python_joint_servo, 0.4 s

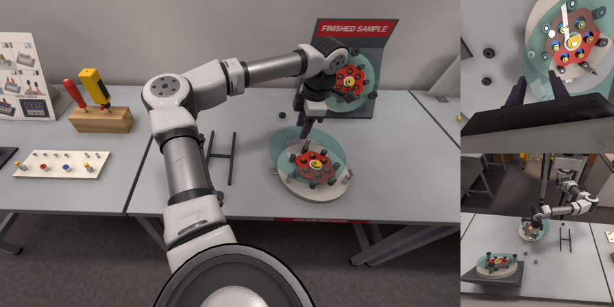R joints -27 99 85 97 81 94 19, 723 -194 104, -1 0 -100, -100 0 1, 46. Torso joints 622. Base. Head 3 50. Camera 247 3 549, 64 3 -77, 5 -100 0
arm.servo_j([-0.478, 1.721, 1.487, 1.698, 1.406, 1.637, 0.336])
arm.gripper.move(0.046)
torso.move(0.622)
base.move(0.000, 0.000, 0.000)
head.move(0.046, 0.879)

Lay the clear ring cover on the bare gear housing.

arm.servo_j([-0.395, 1.702, 1.521, 1.677, 1.429, 1.603, 0.265])
arm.gripper.move(0.036)
